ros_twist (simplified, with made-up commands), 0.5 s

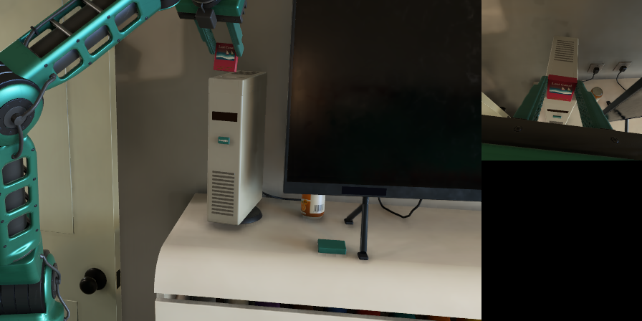R 667 -223 421, 70 36 -62, 43 -90 -4, 49. Camera -205 -1046 478, 73 64 -25, 67 -74 3

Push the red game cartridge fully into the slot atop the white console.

twist: {linear: {x: 0.081, y: 0.041, z: -0.003}, angular: {x: 0.00, y: 0.00, z: 0.00}}
gripper: {position: 0.039}
